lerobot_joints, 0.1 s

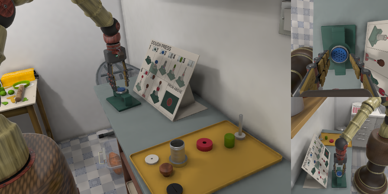R joints -49 36 23 72 0 48 -50, 485 522 100, 1 0 -100, 99 16 1, 54. Torso joints 249. Camera 260 -627 574, 26 86 -43, 94 -34 -11
{"j1.pos": -49.0, "j2.pos": 35.7, "j3.pos": 23.0, "j4.pos": 72.4, "j5.pos": -0.3, "j6.pos": 48.2, "j7.pos": -50.1, "grip.pos": 41, "t1.pos": 249.0}

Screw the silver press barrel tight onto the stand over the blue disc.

{"j1.pos": -46.7, "j2.pos": 31.4, "j3.pos": 24.2, "j4.pos": 76.6, "j5.pos": -0.2, "j6.pos": 47.2, "j7.pos": -52.4, "grip.pos": 48, "t1.pos": 249.1}
